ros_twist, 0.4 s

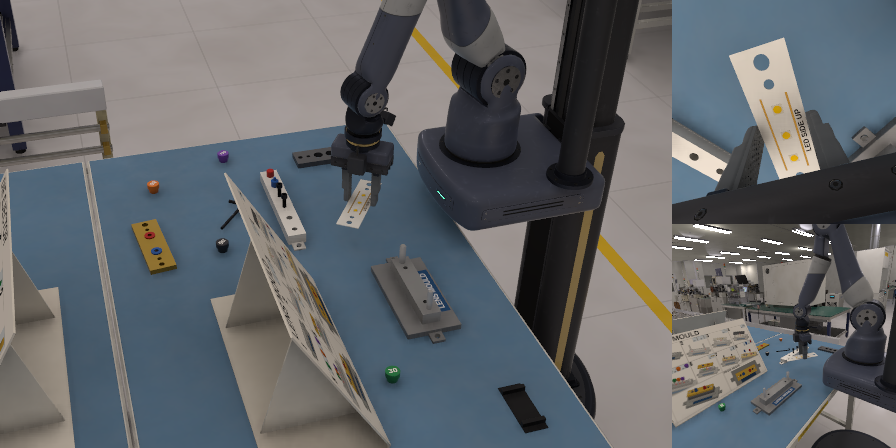R 326 44 882, 0 -1 -100, -82 57 -1, 43. Base. Camera 830 1494 1910, -24 -78 -58, -96 29 1

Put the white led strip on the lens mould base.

twist: {linear: {x: -0.033, y: 0.240, z: 0.026}, angular: {x: 0.00, y: 0.00, z: 0.63}}
gripper: {position: 0.033}
cmd_vel: {linear: {x: 0.000, y: 0.000}, angular: {z: 0.000}}
